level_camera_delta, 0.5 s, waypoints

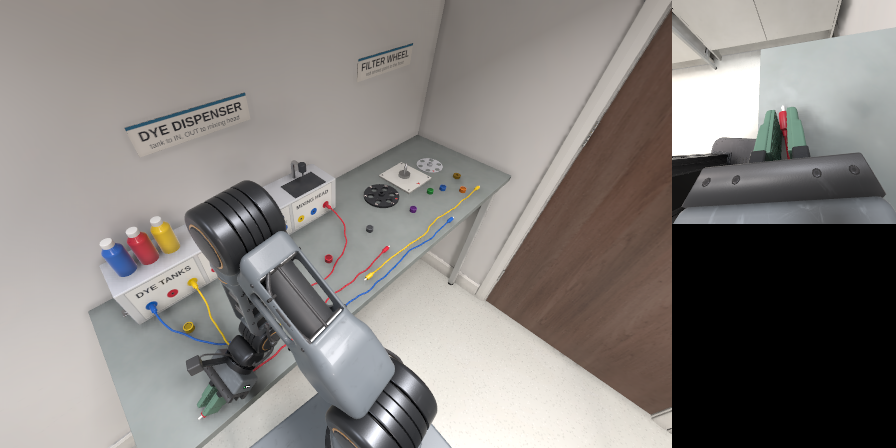R -266 720 194, -56 57 -60, -72 1 69, 11. Base. Camera 747, 0 70 72, 100 0 0

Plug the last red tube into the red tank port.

R474456546525524458489 B500500500
